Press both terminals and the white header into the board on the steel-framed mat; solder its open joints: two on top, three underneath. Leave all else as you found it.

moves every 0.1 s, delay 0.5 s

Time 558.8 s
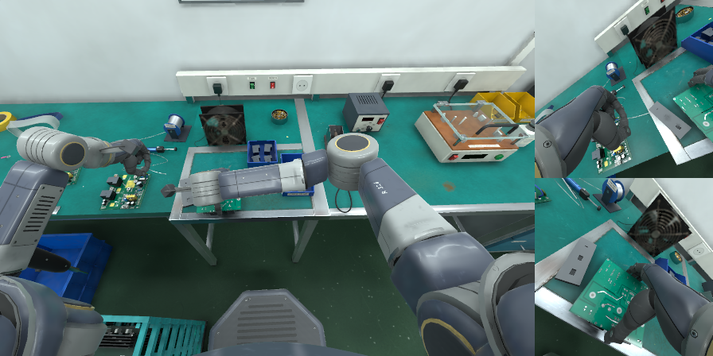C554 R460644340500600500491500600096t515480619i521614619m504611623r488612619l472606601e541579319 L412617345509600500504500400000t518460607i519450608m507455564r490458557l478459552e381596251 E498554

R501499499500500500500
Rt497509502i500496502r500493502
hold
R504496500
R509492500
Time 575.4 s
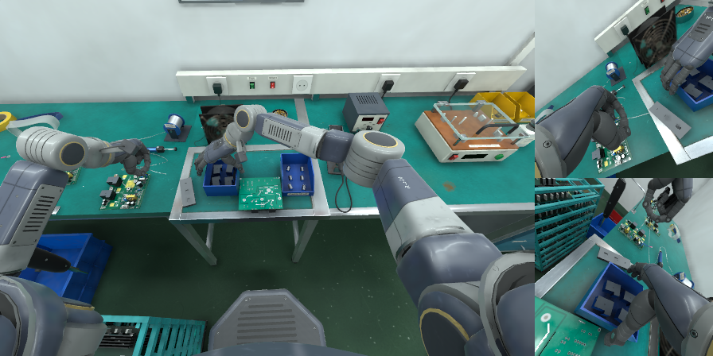C554 R460638357500600500400500496096t515478617i521616618m504616620r487616616l473611598e550578320 L412617345509600500504500400000t518460607i519450608m507455564r490458557l478459552e381596251 E498554

hold
R501489499
R501479499e502488503
R502473499e503484504
R504471498500501500500e506485503
R510471497500505501500e514486503
R518473496500508502500e527487500
R529477494500512502500
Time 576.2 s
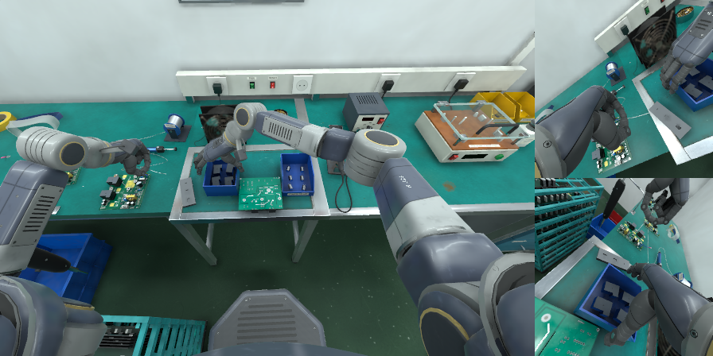C554 R460633357500600500400500496096t515478617i521616618m504616620r487616616l473611598e551575320 L412617345509600500504500400000t518460607i519450608m507455564r490458557l478459552e381596251 E498554

R537479492500516503500
R540481490500518503500
R540482490500518503500e546483486
R539482490501517503500
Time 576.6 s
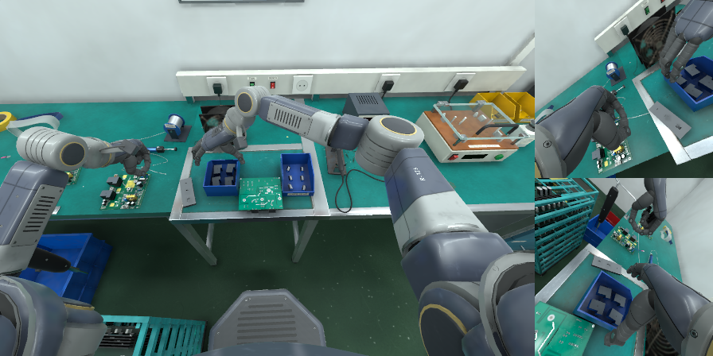C554 R464622356499600501400499503096t515478617i521616618m504616620r487617616l473611598e559569321 L412617345509600500504500400000t518460607i519450608m507455564r490458557l478459552e381596251 E498554

R540483490501517502500
R543485491500517502500
R546487491500518502500e540488472
R548489491501518502500e540489467
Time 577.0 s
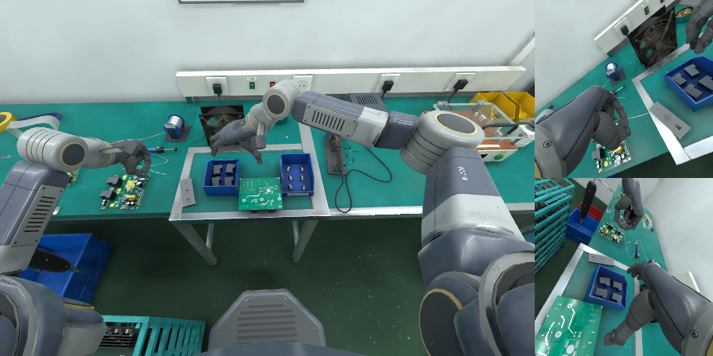C554 R480613353495600502404494528096t515478617i521616618m504616620r487617616l473611598e580563316 L412617345509600500504500400000t518460607i519450608m507455564r490458557l478459552e381596251 E498554

R549491491501517502500e538490463
R550492491501517502500e533493461
R551493491502517501500e530496458
R550493491502517501500e527498456
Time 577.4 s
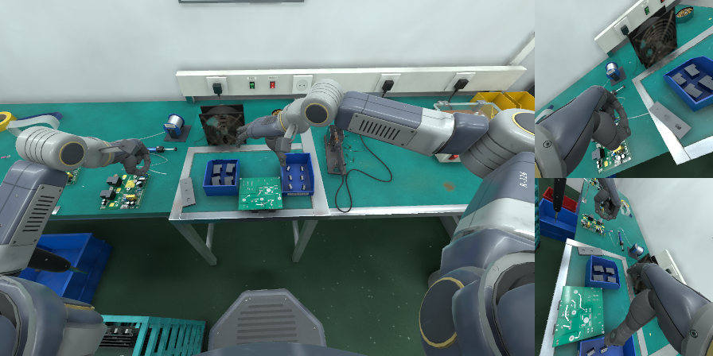C554 R498606349492600506415490552096t515478617i521616618m504616620r487617616l473611598e598557305 L412617345509600500504500400000t518460607i519450608m507455564r490458557l478459552e381596251 E498554

R547493491501516501500e522497457
R540493493501514501500e517498462
R533495494501512501500e512500468
R525496495501509501500e508501475
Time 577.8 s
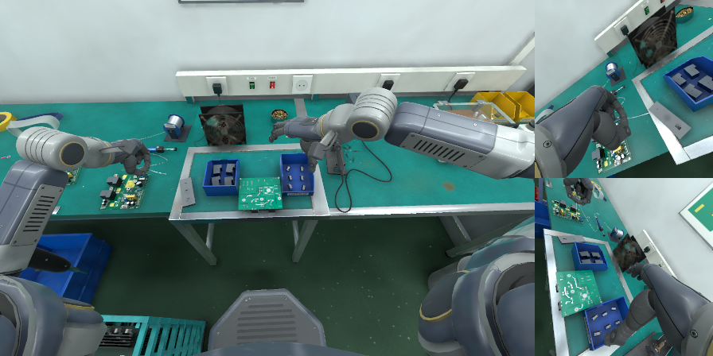C554 R520603346491599511432486572096t515478617i521616618m504616620r487617616l473611598e613554287 L412617345509600500504500400000t518460607i519450608m507455564r490458557l478459552e381596251 E498554

R517497496500506500500e505500484
R508498498e502499494
Re501497499
R500500500500500500500
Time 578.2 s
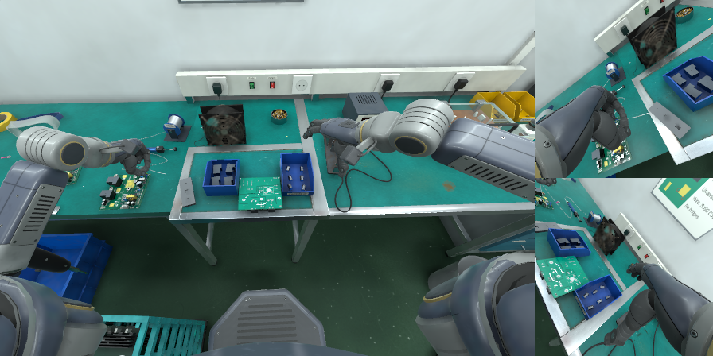C554 R538600343492599515450483585096t515478617i521616618m504616620r487617616l473611598e621554270 L412617345509600500504500400000t518460607i519450608m507455564r490458557l478459552e381596252 E498554

hold
hold
hold
hold
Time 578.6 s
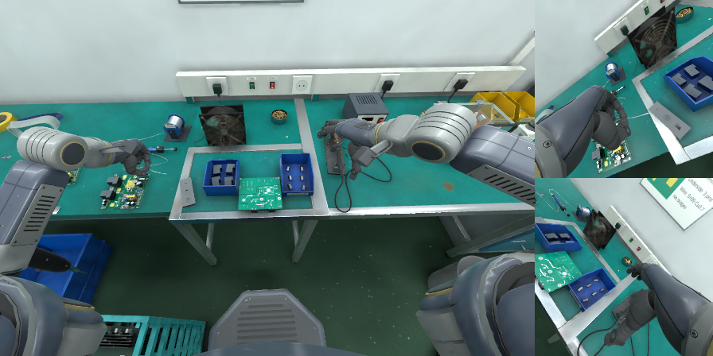C554 R543599342492599515455483588096t515478617i521616618m504616620r487617616l473611598e622553265 L412617345509600500504500400000t518460607i519450608m507455564r490458557l478459552e381596252 E498554

hold
R500500499
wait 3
L498491498502500499500
L497482496503500498500
L496476494503500498500
L495473494503500498500
L494472495504499498500
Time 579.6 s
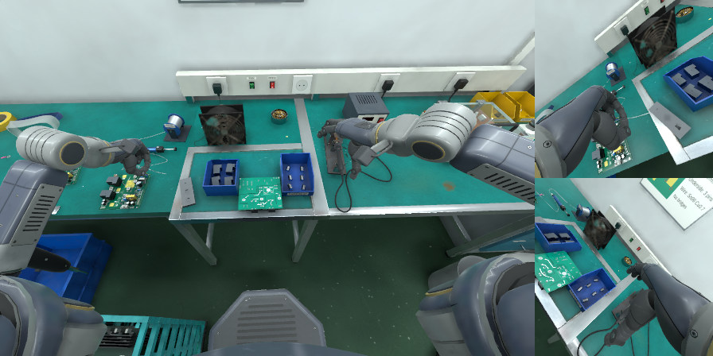C554 R542599342492599515455483588096t515478617i521616618m504616620r487617616l473611598e622553265 L412617345509600500504500400000t518460607i519450608m507455564r490458557l478459552e381596252 E498554

L494472495504499497500e495490496
L494472494504500497500
L494472494504500498500
L495472494504499498500
